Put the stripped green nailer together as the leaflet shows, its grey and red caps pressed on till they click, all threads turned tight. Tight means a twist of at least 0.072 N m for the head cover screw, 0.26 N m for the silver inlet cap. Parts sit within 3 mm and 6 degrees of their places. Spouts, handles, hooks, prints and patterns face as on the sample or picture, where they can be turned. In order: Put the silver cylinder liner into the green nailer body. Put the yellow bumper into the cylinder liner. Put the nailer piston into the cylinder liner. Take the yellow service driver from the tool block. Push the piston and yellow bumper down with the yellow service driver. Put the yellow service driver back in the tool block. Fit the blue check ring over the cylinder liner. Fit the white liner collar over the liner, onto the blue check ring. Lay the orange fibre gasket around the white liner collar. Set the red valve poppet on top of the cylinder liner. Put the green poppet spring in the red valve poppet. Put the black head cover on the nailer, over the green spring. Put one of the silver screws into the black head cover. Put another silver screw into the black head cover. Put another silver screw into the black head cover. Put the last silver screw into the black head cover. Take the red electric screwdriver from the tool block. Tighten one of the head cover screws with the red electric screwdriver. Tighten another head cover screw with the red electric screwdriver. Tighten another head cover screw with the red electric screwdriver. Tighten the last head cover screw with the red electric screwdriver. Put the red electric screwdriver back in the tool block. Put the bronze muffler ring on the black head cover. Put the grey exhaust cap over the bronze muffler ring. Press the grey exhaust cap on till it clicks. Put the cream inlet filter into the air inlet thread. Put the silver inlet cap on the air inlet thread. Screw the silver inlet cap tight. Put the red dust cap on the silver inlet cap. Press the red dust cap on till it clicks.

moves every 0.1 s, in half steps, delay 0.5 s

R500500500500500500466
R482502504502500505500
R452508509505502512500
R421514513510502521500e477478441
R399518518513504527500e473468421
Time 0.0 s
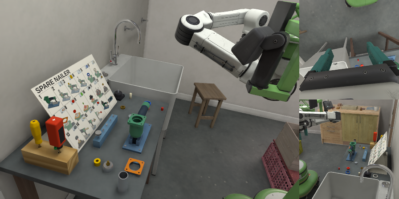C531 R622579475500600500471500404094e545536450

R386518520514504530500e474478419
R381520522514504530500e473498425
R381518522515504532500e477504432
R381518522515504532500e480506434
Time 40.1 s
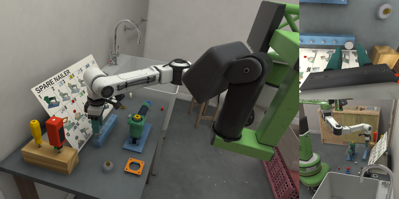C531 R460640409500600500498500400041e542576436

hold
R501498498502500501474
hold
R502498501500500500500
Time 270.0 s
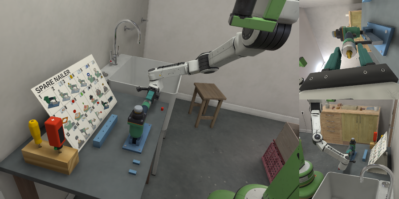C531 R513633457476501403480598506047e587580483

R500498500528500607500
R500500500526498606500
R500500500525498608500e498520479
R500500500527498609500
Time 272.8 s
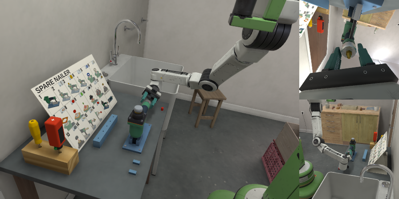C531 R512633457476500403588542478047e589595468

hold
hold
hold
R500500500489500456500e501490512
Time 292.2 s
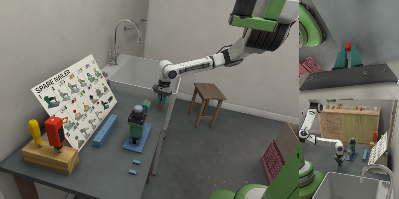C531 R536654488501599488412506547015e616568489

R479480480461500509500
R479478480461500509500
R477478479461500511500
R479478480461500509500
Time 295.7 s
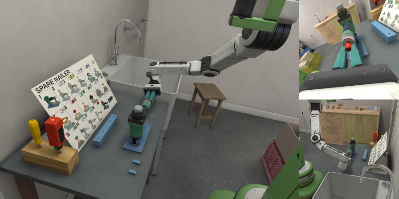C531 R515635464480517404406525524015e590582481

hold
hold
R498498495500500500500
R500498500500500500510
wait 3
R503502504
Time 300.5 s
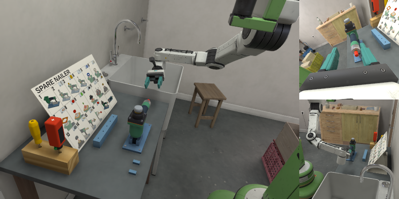C531 R517616474480518404406525524060e597574488

hold
hold
hold
hold
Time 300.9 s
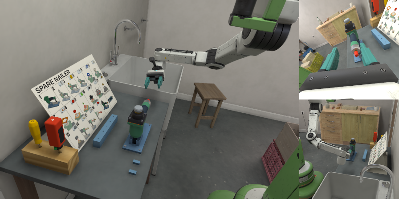C531 R517616474480518404406525524060e597574488

done
